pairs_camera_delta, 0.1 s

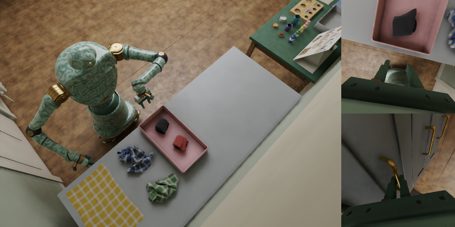R -550 391 1643, 74 44 51, -50 -16 85, 10. L -171 -65 1525, 14 53 84, -71 64 -29, 45. Base. Camera 2322, 0 -41 -91

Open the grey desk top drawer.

R: position x=-1 y=-2 z=+1 rotation rx=-0.5 ry=-0.6 rz=-0.4 grip=-10 | L: position x=+0 y=+0 z=+0 | base forward=+0 left=+0 turn_left=+0.0
